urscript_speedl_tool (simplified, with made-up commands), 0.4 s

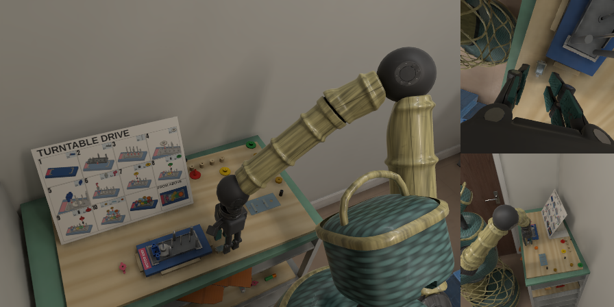R 70 997 617, 0 100 0, -52 0 86, 40. Camera 1059, 6 71 70, 100 -8 0

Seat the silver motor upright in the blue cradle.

speedl(in_tool([0.004, -0.001, 0.048, 0.00, 0.00, 0.08]), a=5)
rq_move(191)
